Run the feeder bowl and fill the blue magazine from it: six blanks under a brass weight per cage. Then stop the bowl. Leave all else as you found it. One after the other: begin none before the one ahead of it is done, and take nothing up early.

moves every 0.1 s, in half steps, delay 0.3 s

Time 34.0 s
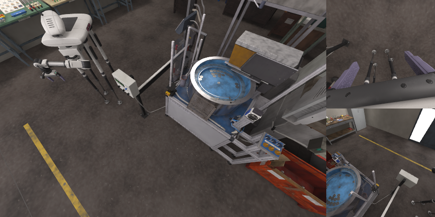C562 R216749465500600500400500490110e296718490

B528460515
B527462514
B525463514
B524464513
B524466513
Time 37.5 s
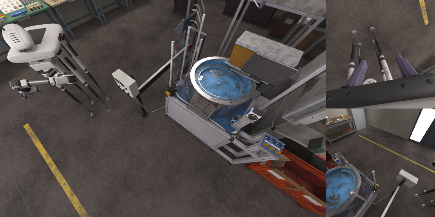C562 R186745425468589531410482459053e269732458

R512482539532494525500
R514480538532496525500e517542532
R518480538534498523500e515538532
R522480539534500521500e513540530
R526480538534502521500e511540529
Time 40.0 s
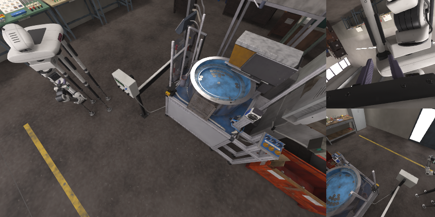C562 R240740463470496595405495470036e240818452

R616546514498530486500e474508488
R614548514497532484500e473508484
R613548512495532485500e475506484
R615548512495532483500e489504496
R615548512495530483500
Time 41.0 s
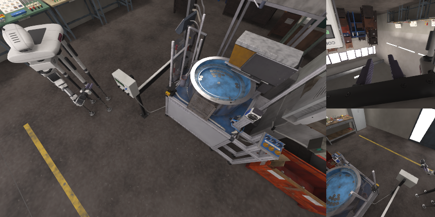C562 R299766470521500598404521521036e229825449

R615550508491534481500
R610548507491534481500e515506530
R604546506491534483500
R588538506492528485500
R563526504492522489500
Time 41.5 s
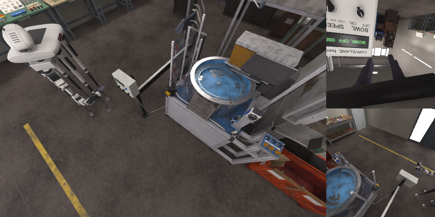C562 R331782473549501587420540545036e232827456

R539512502495514493500
R518502499
hold
hold
hold
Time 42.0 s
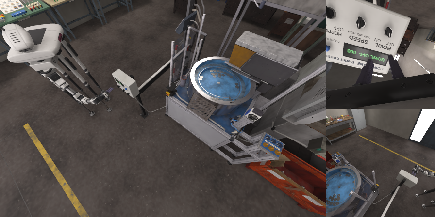C562 R347790474564500577434550555036e233827460

hold
hold
R500498500
hold
R500498500
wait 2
R501510504
R502520510
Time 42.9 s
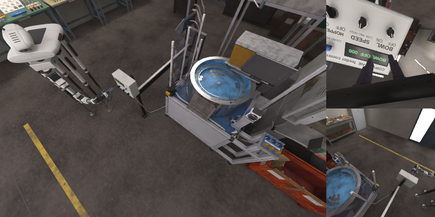C562 R348790474565500576434550556036e233827460

R505538517
R506550525500502500500
R514560538
R524556547
R533538551
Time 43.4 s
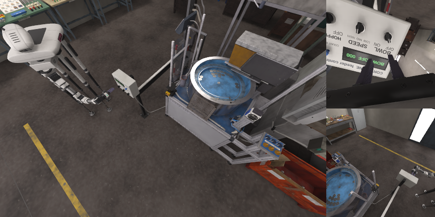C562 R348795476565500576434550556036e232829461

R536518549
R530504536
R520500523
R510498513
R505498505
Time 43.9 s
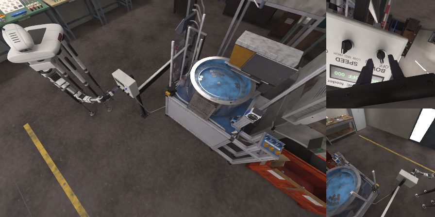C562 R355805488565500576434550556036e233830466

hold
R500500498500500500464
hold
hold
hold
hold
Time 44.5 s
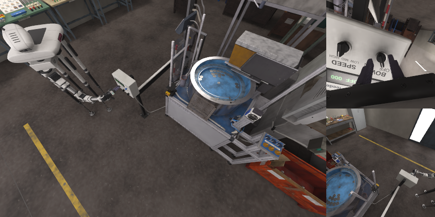C562 R357805490565500576435550556036e235829466

hold
hold
hold
hold
hold
R502498498515500516500
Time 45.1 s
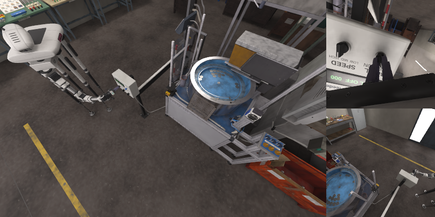C562 R357805490565500576434550557008e234830467

R502498498530500534500
R502498498545500552500e503500506
R502498498555500562500
R502498500557500568500
R502498500557500568500
R502498500550500559500
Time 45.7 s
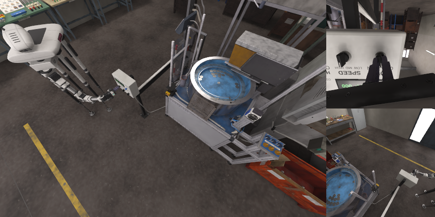C562 R357805490565500576425516564008e234830467

R502498500538500547500
R500498500523500527500
hold
R500498500
hold
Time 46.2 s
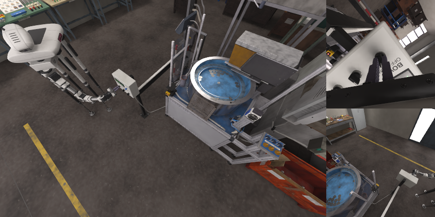C562 R357805490565500576434450557008e235830467

hold
hold
hold
hold
hold
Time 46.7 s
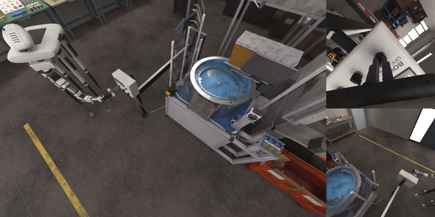C562 R357805490565500576435450557008e234830467

hold
hold
hold
hold
hold
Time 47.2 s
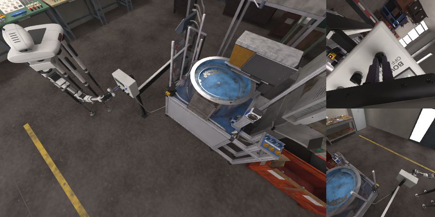C562 R357805490565500576435450557008e234830467

hold
R500498500500500500528
hold
hold
hold
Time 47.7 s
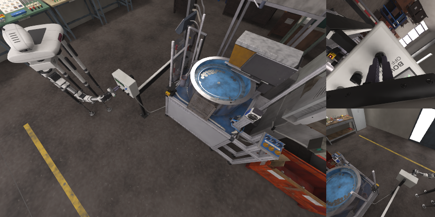C562 R357805490565500576435450557008e234830467

hold
hold
hold
R490502489
R477500473
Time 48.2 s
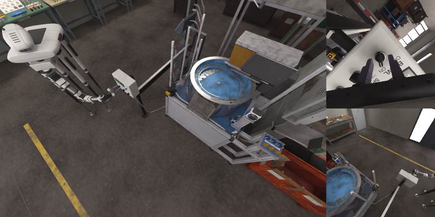C562 R357805490565500576435450557036e235829467

R458498452
R441498437498500500500
R425494427492498503500e466514489
R418488428485494506500
R413486435477490510500
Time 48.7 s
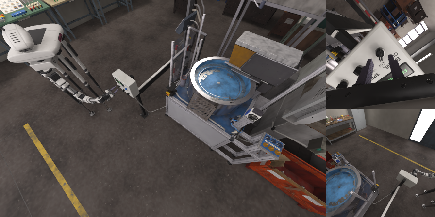C562 R351805483566500575435450557036e232831466

R412482443472488513500
R415480453468488515500
R418476458466486518518
R419474462466486518500
R419472464464486516500
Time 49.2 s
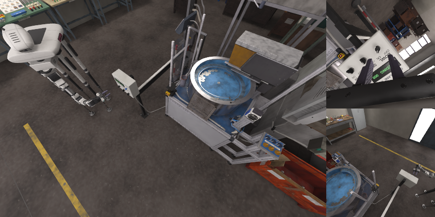C562 R329801467560518578435455561036e224833460

R420470468464486516500e492468440
R418466471466486516500e479460422
R417464473466486516500e467450410
R417464475466486518500e460440405
R417464475466486518500e454428402
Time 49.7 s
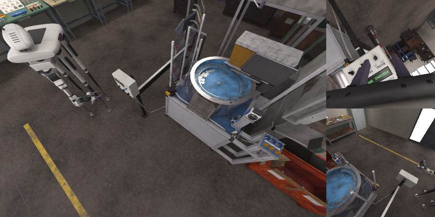C562 R306793457546552572433467566054e221825444

R417462475466488518500e446418401
R417462473466488516500e440406406
R417460473466486516500e435394411
R417460473466486518500e428382418
R419460473468486517500e422370430
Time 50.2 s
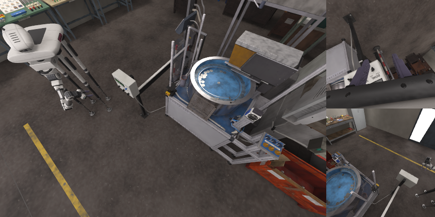C562 R285783450530577557430477567054e208806420

R419458473468488517500e414362443
R417458473468488515500e410356460
R419458473466488516500e411352476
R419458473468486515500
R418456471468488517500e407350511
